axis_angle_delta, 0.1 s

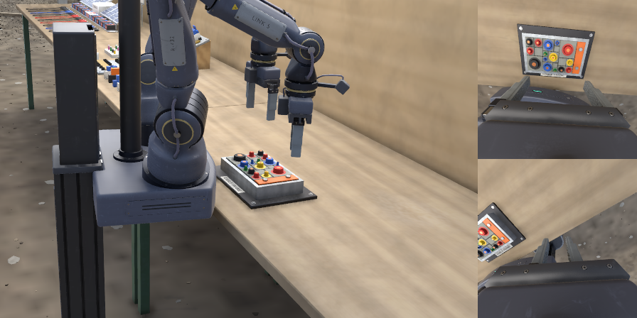R 290 -322 1082, 0 0 -100, -30 -95 0, 33. L 314 7 1073, 0 0 -100, 17 -99 0, 110. Base. Camera -195 -1515 1534, 27 90 -35, 96 -27 5

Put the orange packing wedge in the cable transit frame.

right position: 0.0 0.0 0.0; rotation: -0.89 -0.45 0.01 0.1
left position: -0.6 1.0 0.0; rotation: 0.70 0.69 0.19 0.3
base: 0.0 0.0 0.0
